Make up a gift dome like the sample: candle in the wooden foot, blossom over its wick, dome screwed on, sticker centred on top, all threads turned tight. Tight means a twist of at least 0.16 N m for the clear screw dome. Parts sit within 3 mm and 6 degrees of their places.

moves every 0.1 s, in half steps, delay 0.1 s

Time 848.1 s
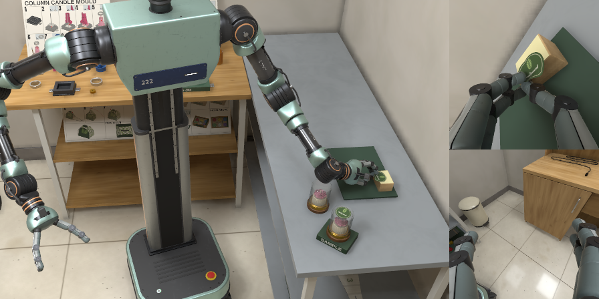C542 R390802473560550437429498430126t500425646i512574647m488574647e329717560 L642820583581541542483585450000t500504645i512494646m488497646e553757614

L500494497529500503500m500503499
L498496499526500503500t500497499i500501500m500502499
L500498500519500502500
L500502500512500505500
L502502501m500503499
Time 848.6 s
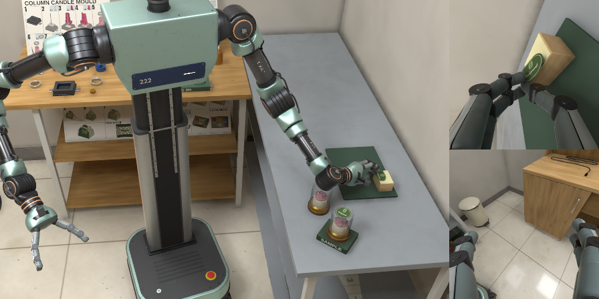C542 R389802474560549437429498430126t500425646i512574647m488574647e329717560 L642817583581531551482594472000t500504645i512494646m488496646e552758604

L502496501
L500486503
L500476503500500500500
L500470503
L499474502
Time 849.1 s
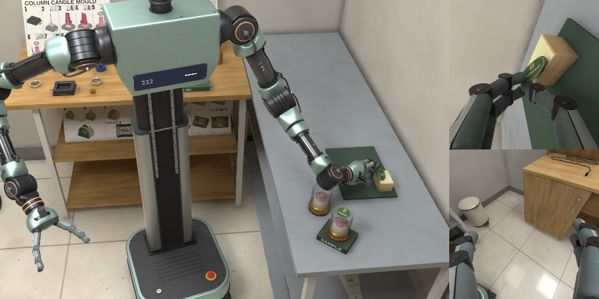C542 R390802473560550437429498430126t500425646i512574647m488574647e329717560 L642814582580531551480595475000t500504645i512494646m488496646e552758607

L499484502
hold
hold
hold
hold
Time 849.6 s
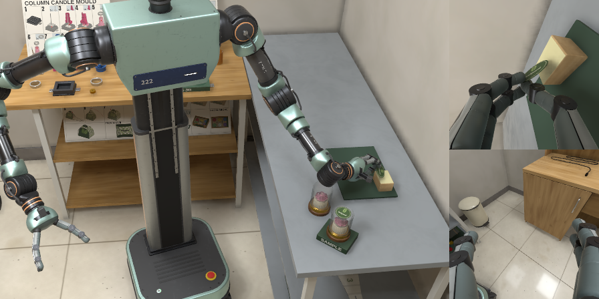C542 R390802473560550437429498430126t500425646i512574647m488574647e329717560 L642811582580531551480595475000t500504645i512494646m488496646e553758609

L485486496496504499500
L468474489488508498500
L444470480479514501500
L425474469473520501500i500502499
L414476463471522504500
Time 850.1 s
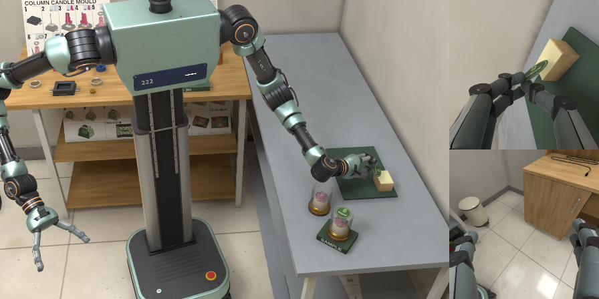C542 R390802473560550437429498430126t500425646i512574647m488574647e329717560 L635807579583535544478592468000t500504645i512494646m488496646e550758618

L413478461469520506500t500496498i500503499m500504498
L409476459470520509500t500495497m500505498
L411476460471520510500t500494497i500504499
L409476459471520513500t500493497i500505498m500506498
L411476460473520514500
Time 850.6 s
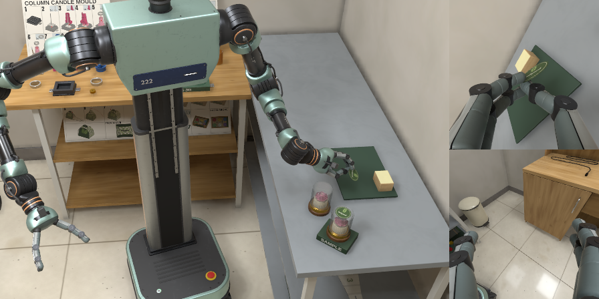C542 R390802473560550437429498430126t500425646i512574647m488574647e329717560 L611801568586548516465579450000t500503645i512494646m488496646e539758634

L414478460474518515500
L421482463477516515500t500493496i500505498m500506497
L447498477484512510500
L472516487492506506500
L491516495t500495498i500503499m500504498
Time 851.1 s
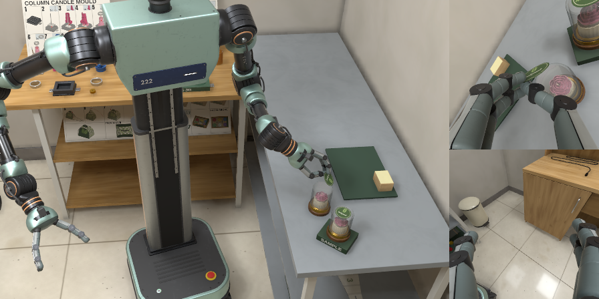C542 R390802473560550437429498430126t500425646i512574647m488574647e329717560 L590797558580560492448562441000t500503645i512495646m488497646e524759639

Lt500497499i500501499m500502499
hold
hold
L500500503i500502500
hold
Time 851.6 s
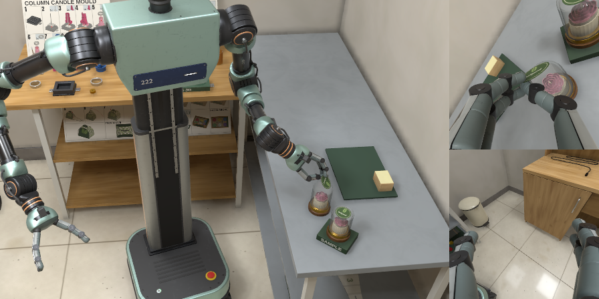C542 R390802473560550437429498430126t500425646i512574647m488574647e329717560 L589799557579561491447561441000t500503645i512494646m488496646e522760639

hold
L502502501
hold
hold
L500498503
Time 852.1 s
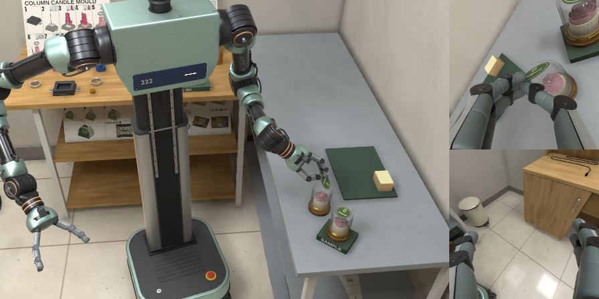C542 R390802473560550437429498430126t500425646i512574647m488574647e329717560 L589799557579561491447561441000t500503645i512494646m488496646e522760639

hold
L502504501497498500500
L500514500489494501500
L500518500489494504500
L499516502498496512500
L499508502505498522500
L500502500509500530500
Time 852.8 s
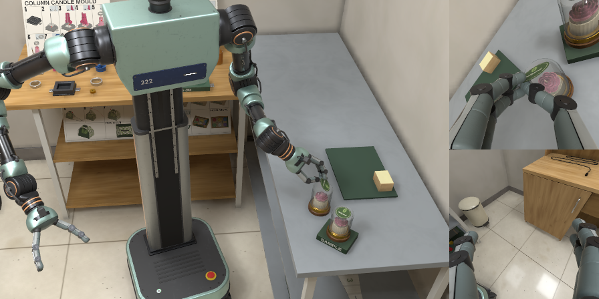C542 R390802473560550437429498430126t500425646i512574647m488574647e329717560 L589802557577563491447556436000t500503645i512494646m488496646e523760639

L503500500510500535500i500502499
L504500501512500536500
L506498499512500536500
L506496499512500536500t500496498i500503499m500504499
L504496501512500536500i500502499
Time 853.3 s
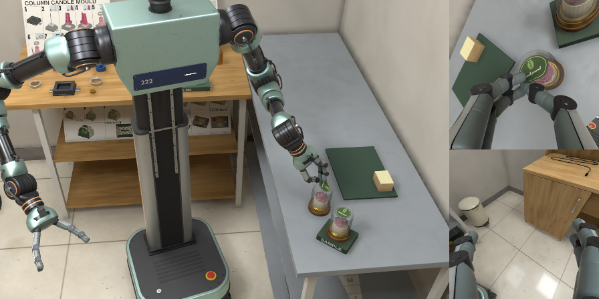C542 R390802473560550437429498430126t500425646i512574647m488574647e329717560 L588803557555584498432543441000t500503645i512495646m488496646e543756636

L506496499512500539500
L506498499512500539500t500497499m500503499
L506498499512500536500t500496498m500504498
L506498499512500536500t500497499m500503499
L506496499510500535500
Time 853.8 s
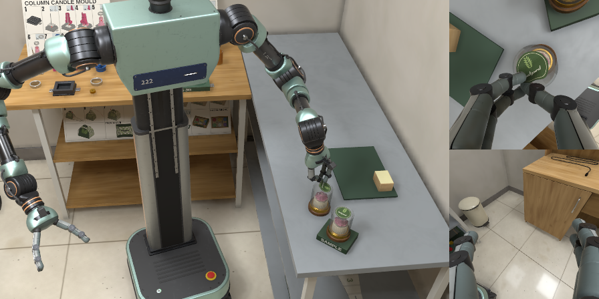C542 R390802473560550437429498430126t500425646i512574647m488574647e329717560 L589803557525597509420525445000t500504645i512495646m488496647e562747630

L506496499509500533500
L506498499510500532500
L506502499512500533500
L506502499512500533500
L504504498508500525500t500496498
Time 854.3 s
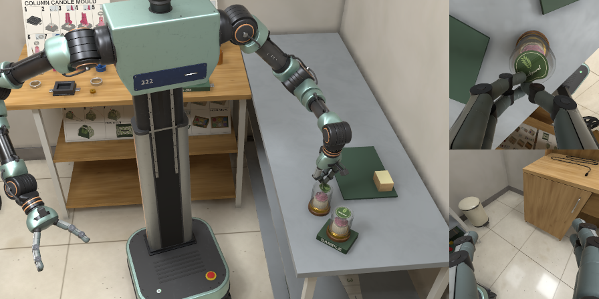C542 R390802473560550437429498430126t500425646i512574647m488574647e329717560 L590803556494598519416505447000t500504645i512495646m488496647e568745621

L500506500503500513500
L497506503
L499506504t500495498m500503498
L499508504t500494497i500502500m500504498
L497510503t500493497i500502500m500505498
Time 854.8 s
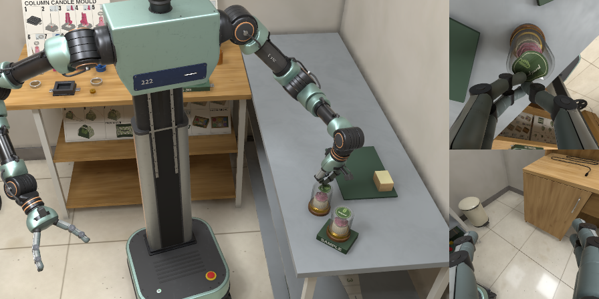C542 R390802473560550437429498430126t500425646i512574647m488574647e329717560 L590804556483596522415497447000t500504646i512495645m488496647e569746616

Lt500492496i500503500m500505498
Lt500490495
Lm500506497
Li500504499
hold
